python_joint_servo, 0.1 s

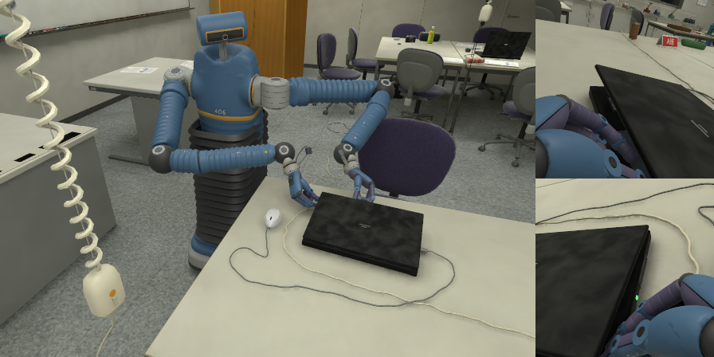R joints 79 -16 -90 96 28 -72 146, 447 564 777, -11 80 -59, 95 -9 -31, 0, tips 16 33 144, 16 49 141, 5 33 80, -9 31 71. L joints 99 122 -112 137 5 -52 157, 437 698 788, 82 -6 -56, -7 -100 0, 20, tips 16 -16 144, 15 -67 143, 6 -34 81, -9 -31 70. Torso joints 220. Camera 1554 717 1525, -82 -27 -51, -32 95 1
right.servo_j([1.381, -0.276, -1.576, 1.667, 0.481, -1.262, 2.546])
right.gripper.move(0.000)
right.move_thumb(0.016, 0.033, 0.144)
right.move_index(0.016, 0.049, 0.141)
right.move_middle(0.005, 0.033, 0.080)
right.move_ring(-0.009, 0.031, 0.071)
left.servo_j([1.721, 2.134, -1.954, 2.389, 0.085, -0.912, 2.745])
left.gripper.move(0.020)
left.move_thumb(0.016, -0.016, 0.144)
left.move_index(0.015, -0.067, 0.143)
left.move_middle(0.006, -0.034, 0.081)
left.move_ring(-0.009, -0.031, 0.070)
torso.move(0.220)

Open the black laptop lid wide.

right.servo_j([1.375, -0.277, -1.581, 1.663, 0.480, -1.259, 2.545])
right.move_thumb(0.015, 0.032, 0.144)
right.move_index(0.014, 0.056, 0.144)
right.move_middle(0.005, 0.034, 0.081)
left.servo_j([1.714, 2.128, -1.913, 2.392, 0.132, -0.919, 2.725])
left.gripper.move(0.018)
left.move_thumb(0.015, -0.015, 0.143)
left.move_middle(0.006, -0.035, 0.082)
left.move_ring(-0.009, -0.032, 0.070)
